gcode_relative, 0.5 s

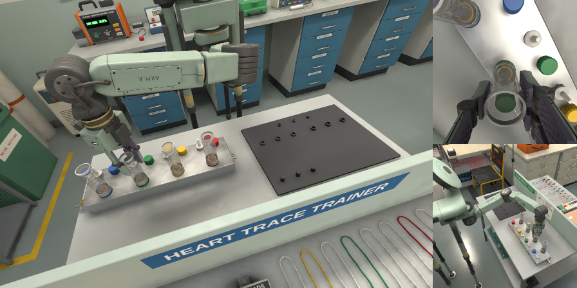R 648 -357 136, 0 0 -100, -85 53 0, 35. Base. Camera 1040 -175 521, -69 11 -71, 26 96 -11

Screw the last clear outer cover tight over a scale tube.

G91 G1 X0.5 Y0.0 Z-0.3 A0.0 B-0.1 C-58.8 S27.2
